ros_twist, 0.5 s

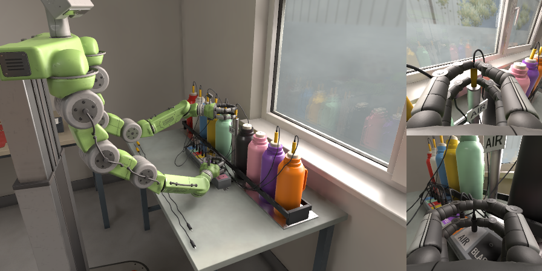R 607 182 89, 55 84 -1, 84 -55 0, 0, tips 18 -6 129, 18 4 129, -18 10 129, -18 -11 129. L 715 246 312, 91 -41 0, -41 -91 -2, 1, tips 19 7 146, 18 -9 146, -18 -12 146, -18 12 147. Base. Camera 233 -1089 791, 22 89 -39, 97 -24 -1

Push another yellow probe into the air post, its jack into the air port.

right_twist: {linear: {x: -0.002, y: -0.001, z: -0.015}, angular: {x: 0.00, y: 0.00, z: 0.00}}
right_gripper: {position: 0.000}
right_thumb: {thumb_x: 0.000, thumb_y: 0.000, thumb_z: 0.000}
right_index: {index_x: 0.000, index_y: 0.000, index_z: 0.000}
right_middle: {middle_x: 0.000, middle_y: 0.000, middle_z: 0.000}
right_ring: {ring_x: 0.000, ring_y: 0.003, ring_z: -0.001}
left_twist: {linear: {x: -0.001, y: 0.000, z: 0.001}, angular: {x: 0.00, y: 0.00, z: 0.00}}
left_gripper: {position: 0.000}
left_thumb: {thumb_x: 0.000, thumb_y: 0.000, thumb_z: 0.000}
left_index: {index_x: 0.000, index_y: 0.000, index_z: 0.000}
left_middle: {middle_x: 0.000, middle_y: 0.000, middle_z: 0.000}
left_ring: {ring_x: 0.000, ring_y: 0.000, ring_z: 0.000}
cmd_vel: {linear: {x: 0.000, y: 0.000}, angular: {z: 0.000}}
